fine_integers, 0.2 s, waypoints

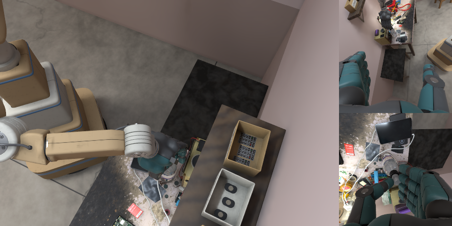R 491 -650 220, 30 -1 -95, 71 67 22, 12, tips 0 -18 177, 43 20 183, 14 20 183, -14 20 183, -43 20 183. L 635 -56 568, -10 -67 -73, -74 54 -40, 156, tips 0 97 180, 43 -93 183, 14 -93 183, -14 -93 183, -43 -93 183. Camera 394 -917 1188, 15 40 -90, 94 -34 1
49069,-65030,22002,11686,26030,1680,1209,0,-1793,17724,4273,1996,18289,1425,2005,18292,-1424,1993,18288,-4273,1990,18287,63550,-5579,56762,10174,-24098,8742,15640,0,9661,18023,4273,-9340,18342,1424,-9340,18342,-1424,-9340,18342,-4273,-9340,18342

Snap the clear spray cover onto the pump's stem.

49084,-65021,21802,11637,25988,1651,146,0,340,16700,4273,1000,17961,1424,938,17879,-1424,926,17875,-4273,924,17958,63552,-5566,56762,10168,-24095,8770,15640,0,9661,18023,4273,-9340,18342,1424,-9340,18342,-1424,-9340,18342,-4273,-9340,18342
